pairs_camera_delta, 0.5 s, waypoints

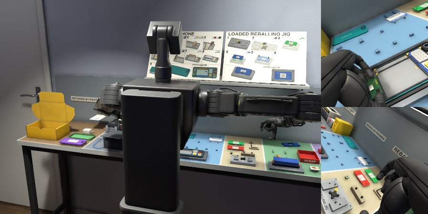R 504 133 1388, -25 85 46, -27 -52 81, 39, tips 13 4 96, 13 75 97, 5 37 62, -8 34 56, -18 33 50. L 84 227 1561, 36 92 15, -27 26 -93, 17, tips 14 -18 91, 14 -59 92, 5 -37 56, -8 -35 50, -18 -34 45. Base. Camera 667, 0 -96 -26

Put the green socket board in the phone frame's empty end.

R: position x=+0 y=+0 z=+0 grip=+1 thumb thumb_x=+0 thumb_y=+0 thumb_z=+0 index index_x=+0 index_y=+1 index_z=+0 middle middle_x=+0 middle_y=+0 middle_z=+0 ring ring_x=+0 ring_y=+0 ring_z=-1 little little_x=+0 little_y=+0 little_z=+0 | L: position x=-1 y=+12 z=+4 grip=-15 thumb thumb_x=+0 thumb_y=-3 thumb_z=-1 index index_x=+0 index_y=+4 index_z=-1 middle middle_x=+0 middle_y=+0 middle_z=+1 ring ring_x=+0 ring_y=+0 ring_z=+0 little little_x=+0 little_y=+0 little_z=+0 | base forward=+0 left=+0 turn_left=+0.0
